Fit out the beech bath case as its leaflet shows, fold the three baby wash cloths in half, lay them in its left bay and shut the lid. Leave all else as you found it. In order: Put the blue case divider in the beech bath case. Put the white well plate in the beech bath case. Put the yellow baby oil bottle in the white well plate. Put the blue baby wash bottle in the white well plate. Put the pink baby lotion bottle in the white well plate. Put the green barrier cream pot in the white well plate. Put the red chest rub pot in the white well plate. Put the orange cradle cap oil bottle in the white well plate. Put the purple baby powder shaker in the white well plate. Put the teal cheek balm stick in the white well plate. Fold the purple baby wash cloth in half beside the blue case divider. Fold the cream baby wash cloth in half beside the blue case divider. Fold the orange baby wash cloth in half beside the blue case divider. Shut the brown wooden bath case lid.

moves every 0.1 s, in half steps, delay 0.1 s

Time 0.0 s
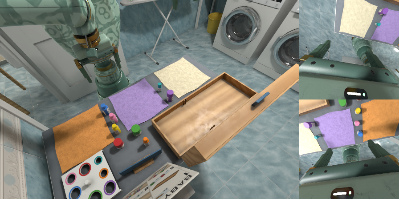C554 R449588346499600501417500444110e379522334 L533565426499600500417499444110e518494495

hold
R500504500 L500504500
R500518500e502512498 L500518500e491500491
R500534500e503526496 L500534500e486510488
R500548500e503538492 L500546498e491524489
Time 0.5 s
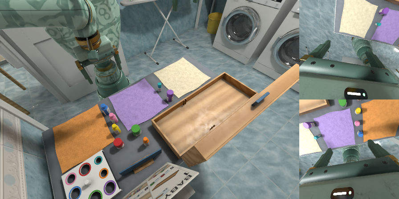C554 R449591346499600501417500444110e379523334 L533568426499600500417499444110e518494494

R500554498e505542491 L500552498500500500500e497532490
R500550500e505542489 L500550500e499534492
R498544502e503540490 L500544502e499534494
R498538500e503536490 L500538500e497532496
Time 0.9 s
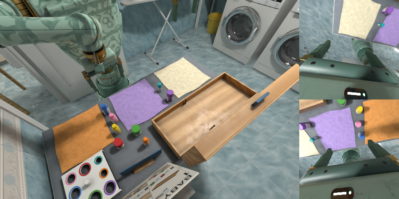C554 R450602346499600501417500444110e380531332 L533578425499600500417499444110e516500492

R498538500e503536490 L498538500e497534496
R500538500e505538489 L498538502e498536498
R500538502e505536489 L498538502e496534499
R498530502e503532490 L498530502e494532499
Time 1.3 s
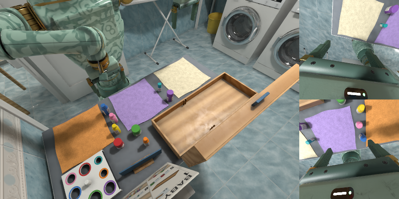C554 R450610345499600501417500444110e380539330 L533587425499600500417499444110e516507491

R498516502e501520492 L498516502e490522501
L498502502e492506501
hold
R498498502
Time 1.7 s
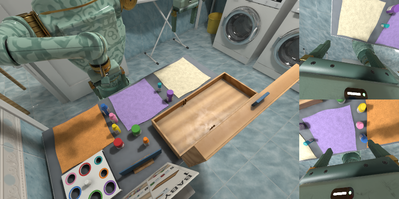C554 R449613346499600501417500444110e381543328 L533590426499600500417499444110e514512492

hold
hold
B501502500
B504506500
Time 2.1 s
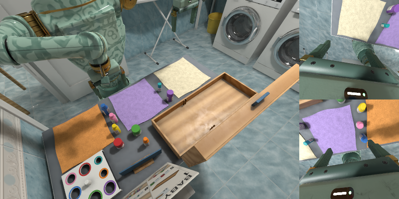C554 R449613346499600501417500444110e381543328 L533590426499600500417499444110e515511492

B509512500
B513518500
B517523500
B520527500
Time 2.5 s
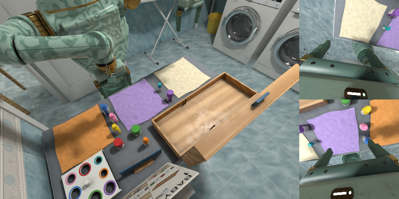C554 R456613345499600501417500444110e386543328 L540590425499600500417499444110e520511491

B523531500
B525534500
B526535500
B526536500
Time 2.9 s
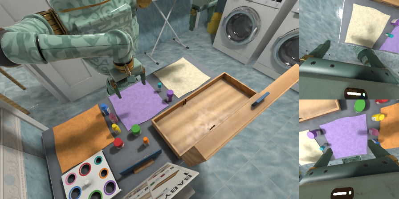C554 R473613345499600501417500444110e402543327 L556590425499600500417499444110e536511491

B526535499
B524533499
B522530500
B519526500
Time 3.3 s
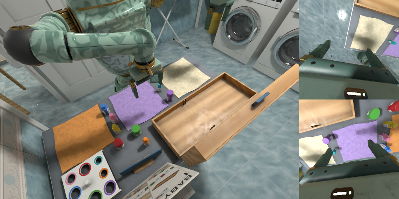C554 R490613344499600501417500444110e420543327 L574590424499600500417499444110e554511490

B515521500
B511515500
B507509500
hold
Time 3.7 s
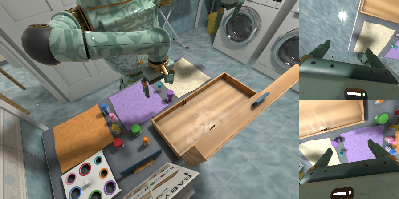C554 R500613344499600501417499444110e431543326 L584590424499600500417499444110e565511490

hold
hold
hold
hold
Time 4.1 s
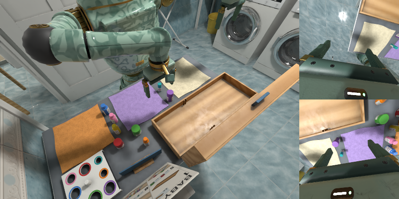C554 R500613344499600501417500444110e432543326 L584590424499600500417499444110e566511489

R497500490498508500500
R493502481496516499493
R490506469494524499500
R489508461492530499494
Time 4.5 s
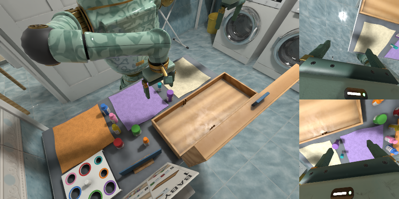C554 R499614340499600498412499453103e430544326 L584590424499600500417499444110e566511489

R488508455490534499500
R488508453490536499495
R488506453490536499500
R486506455490534499494
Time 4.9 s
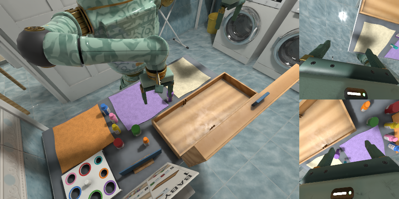C554 R497615330498600491403496477093e428544325 L584590424499600500417499444110e566511489

R486508455490534499500
R486508455490534499496
R486508455490534499500
R486508457490534499495
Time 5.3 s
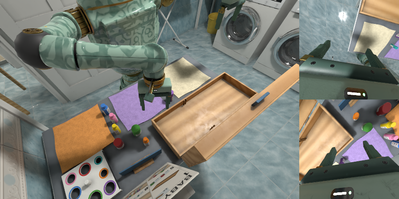C554 R495617322496599486400496498083e427545325 L584590424499600500417499444110e566511489

R486508457488536500500
R489508459490536499494
R489508461490534499500
R489508461490534501495
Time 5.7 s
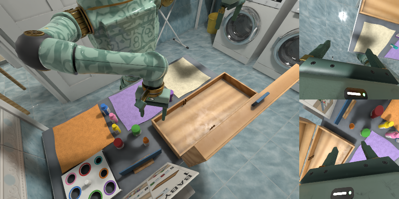C554 R492619313492598480403497524072e426546324 L584590424499600500417499444110e566511489

R489508463490534499500
R489510463490534499494
R486514457490534501500
R484518452490534503492
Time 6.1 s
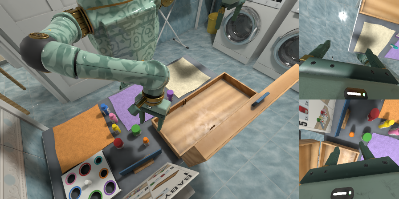C554 R490621305486596476412499548061e428547324 L584590424499600500417499444110e566511489

R483520448493536505500
R485522446493536507492
R485526449493534507500
R486528453493534507492
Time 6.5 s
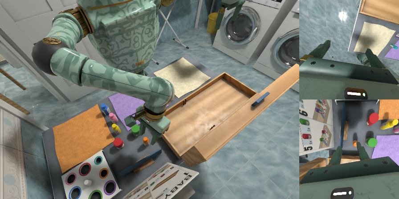C554 R486627293474594476430498571045e434552325 L584590424499600500417499444110e566511489

R486528455493534507500
R488526457493532505496
R491522465493526505500
R493516477495520505500
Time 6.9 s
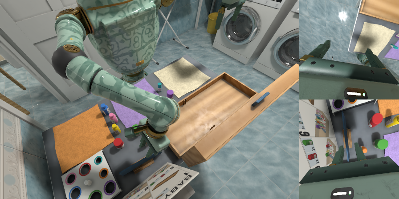C554 R484632285465592479446499584033e440557326 L584590424499600500417499444110e566511489

R496508488
R499500496498504500500
hold
hold
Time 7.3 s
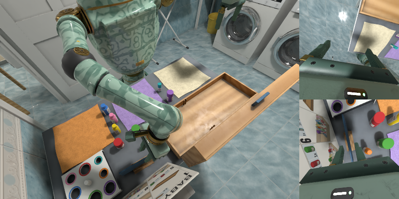C554 R483633282462590480453500588033e444561328 L584590424499600500417499444110e566511489

hold
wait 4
R498508500
R494518499500500498495
R491530495
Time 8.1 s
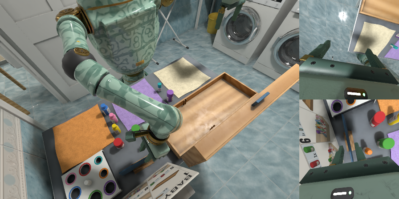C554 R483635282462590480452500588033e444561328 L584590424499600500417499444110e566511489

R491538491
R491542491500500500497
R489542493500500500496
R491534495
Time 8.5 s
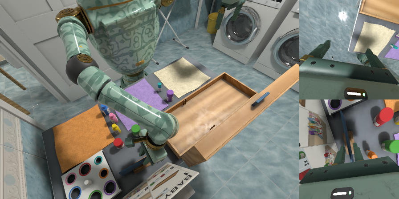C554 R481644281463591480453500588024e444568328 L584590424499600500417499444110e566511489

R494524497
R496512499
hold
hold
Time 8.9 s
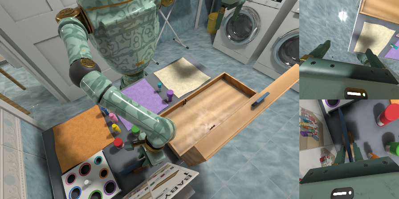C554 R480647280463591480453500588024e444570328 L584590424499600500417499444110e566511489

hold
R500498500500500500476
hold
hold
hold
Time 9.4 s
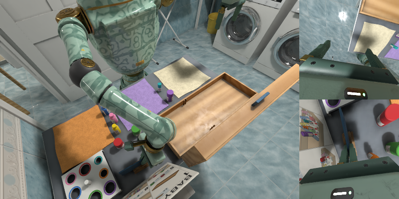C554 R480647280463591480453500588004e444570328 L584590424499600500417499444110e566511489

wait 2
R500486502
R500470502
R498450500
R498438502
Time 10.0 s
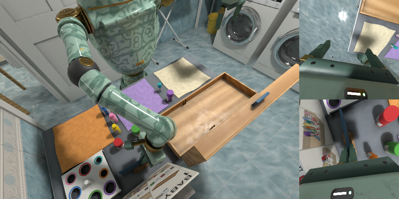C554 R480643280463591480452500588004e442566327 L584590424499600500417499444110e566511489

R503430508
R508434513500498500500
R515452524500484500500
R523472533500472500500
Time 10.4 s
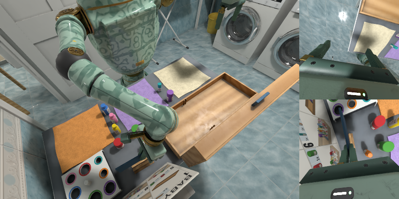C554 R481631281464591479452501588004e441558326 L584590424499600500417499444110e566511489

R530486542500464500500
R537492548500464500500
R537494552500464500500
R537494554500464500500
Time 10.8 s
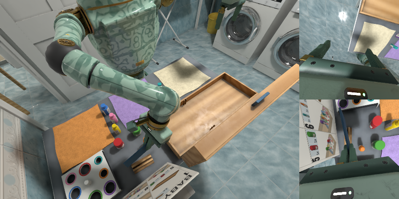C554 R488627291470591470430501572004e439552327 L584590424499600500417499444110e566511489

R539496551502464500500
R541496549500464502500e509498505
R541496549500462500500e513498504
R543498549500462500500
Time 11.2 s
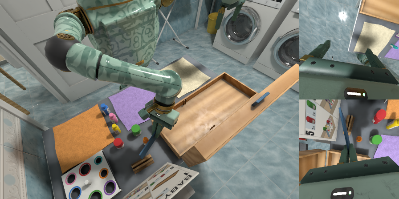C554 R496626301479591463414500551004e440550328 L584590424499600500417499444110e566511489

R544500547500464500500
R546500544500464500500
R546500542500464500500
R546502540500464500500
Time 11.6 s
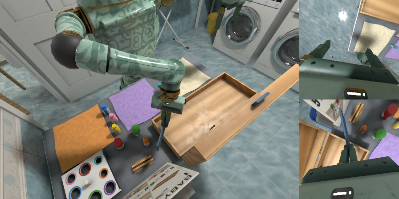C554 R504627310488591460404500529004e444549329 L584590424499600500417499444110e566511489

R547504538500464500500
R551504538500464500500
R551504536500462498500
R553506535500462498500
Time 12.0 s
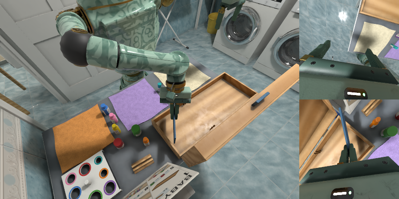C554 R515627317498591458400500503004e449550332 L584590424499600500417499444110e566511489

R553506533500464500500
R553506533500464500500
R555508535500464500500
R555508533500464498500
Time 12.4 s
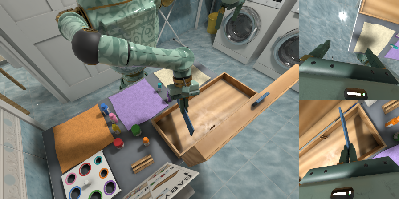C554 R528629325511591459404500473004e456552335 L584590424499600500417499444110e566511489

R555506535500462498500
R551506534500464500500
R542504527500472500500
R531504520500478498500
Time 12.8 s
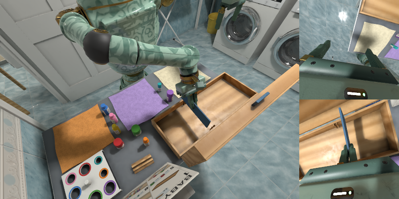C554 R538631331520591463412500452004e460554338 L584590424499600500417499444110e566511489

R516502512500488498500
R504500503
hold
hold
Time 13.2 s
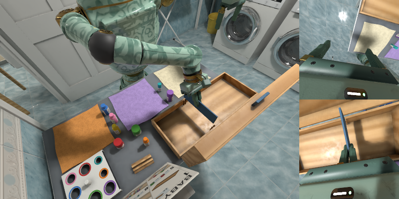C554 R542631334524591465418500443004e462556339 L584590424499600500417499444110e566511489

R500502500
R502506500
R506510499
R508512497
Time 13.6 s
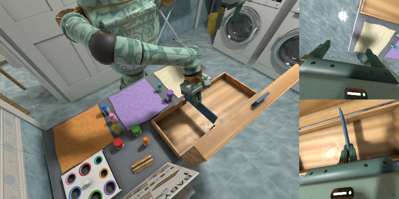C554 R542632334524591465418500443004e462556340 L584590424499600500417499444110e566511489

R506512499
R504508499500498500500
hold
R500500500
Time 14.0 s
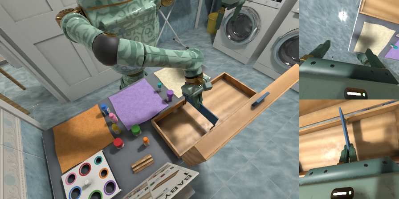C554 R544635333524591466418500443004e464559340 L584590424499600500417499444110e566511489

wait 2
R500500500
R500504500
R500506502
R500508502
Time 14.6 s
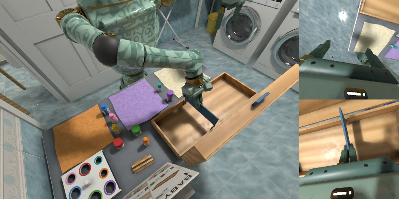C554 R544635333524591466418500443004e464559340 L584590424499600500417499444110e566511489

R498508500
R498510500
R498512500
R500498500
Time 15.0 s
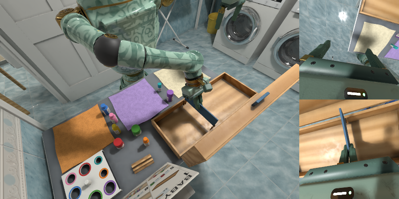C554 R544636333524591466418500443005e464560341 L584590424499600500417499444110e566511489

R500494502
hold
hold
hold
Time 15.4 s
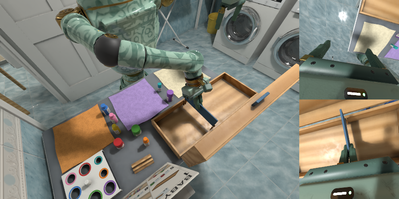C554 R544636333524591465418500443004e464560341 L584590424499600500417499444110e566511489

hold
R500498502498500498500
R500496500496500497500
R500494500496500497500
R500494498496500497500
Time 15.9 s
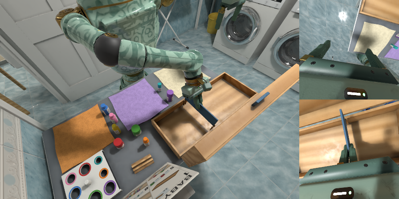C554 R544636333525590463418500443004e464559341 L584590424499600500417499444110e566511489

R498496500498500498500
R498498500
hold
hold
hold
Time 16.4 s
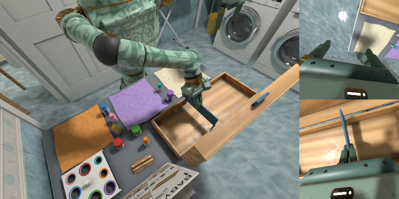C554 R544635333526589462418500443004e464559341 L584590424499600500417499444110e566511489

hold
R500498500
R500498498
R500500498
hold
R498502500498500498500
R498502502
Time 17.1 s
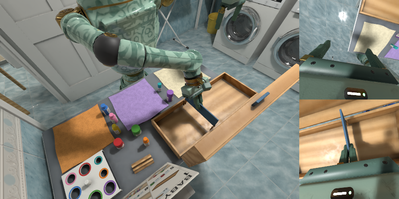C554 R544636333526589462418500443004e464559341 L584590424499600500417499444110e566511489

R498504502498500498500
R500506502
R500508500
R500508500
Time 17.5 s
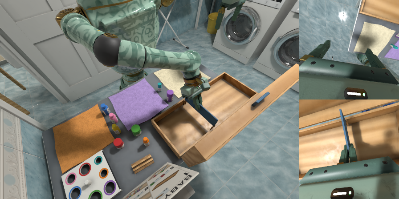C554 R544637333527588461418500443004e464560341 L584590424499600500417499444110e566511489

R498508500
R498508502
R500508500
R500508500
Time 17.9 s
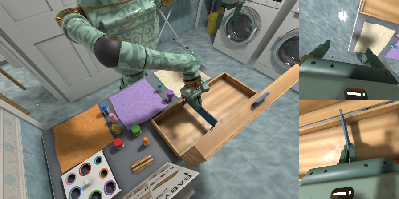C554 R544639333527588461418500443004e464561341 L584590424499600500417499444110e566511489

R500508500
R498508502
R498508502
R500508500
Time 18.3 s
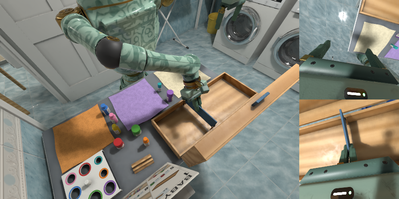C554 R544641333527588461418500443004e464562341 L584590424499600500417499444110e566511489

R500508500
R500508500
R498508502
R498508502
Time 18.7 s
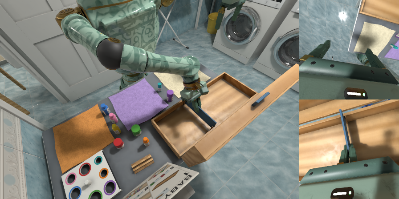C554 R544643333527588461418500443004e465563341 L584590424499600500417499444110e566511489

R500508500
R500508500
R500508500
R498508502
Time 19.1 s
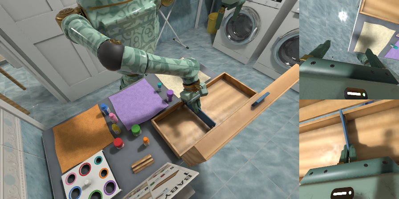C554 R544645333527588461418500443004e465565341 L584590424499600500417499444110e566511489

R498508502
R500506500
R500504500
hold
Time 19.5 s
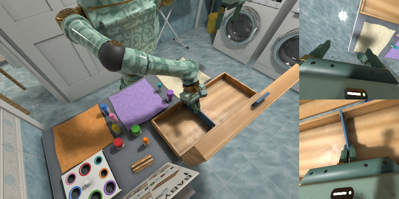C554 R544646333527588461418500443004e465566342 L584590424499600500417499444110e566511489

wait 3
R498504502
hold
R498506500
hold
R498506500498500500500
hold
hold
R500500500500500500500
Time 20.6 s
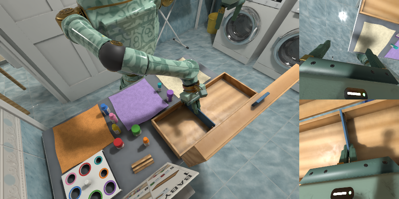C554 R544646333527588461418500443004e465566342 L584590424499600500417499444110e566511489

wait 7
R500498500500500500518
hold
hold
hold
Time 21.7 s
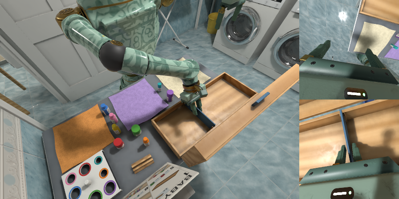C554 R544646333527588461418500443022e465566342 L584590424499600500417499444110e566511489

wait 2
R496488503
R495474505500500500506
R495450505502500500500
R488436502504502501509
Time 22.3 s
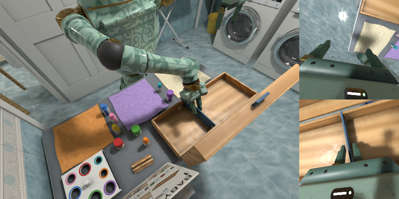C554 R544643333527588461418500443029e465564341 L584590424499600500417499444110e566511489

R468438488504512501500
R448452475502522502500
R428470459502530502500
R413484449502536502500
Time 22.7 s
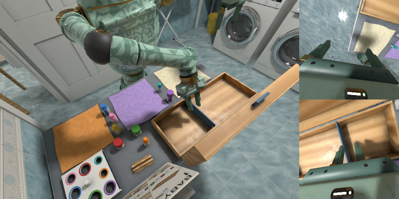C554 R534631329521589460411501455031e457553336 L584590424499600500417499444110e566511489

R402492442502538500500
R402494442502538500503
R402494444502540502500
R402494444502540502500
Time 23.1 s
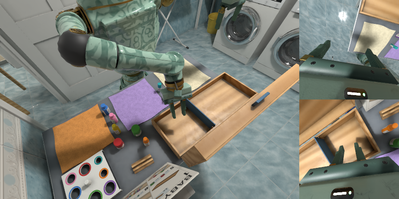C554 R514629317510590457402501480034e444549329 L584590424499600500417499444110e566511489

R402494444502540502500
R402494444502540502500
R404498444502540502500
R406500444502538500500e437502484
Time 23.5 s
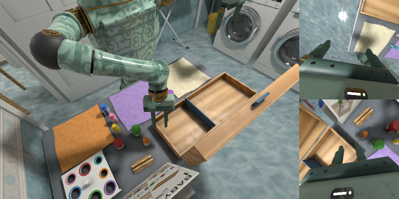C554 R494628306497590457400501508034e430546325 L584590424499600500417499444110e566511489

R406502444500538502503e438508486
R408502444500538502500e440506490
R412506445500536500500
R414506445500534500500
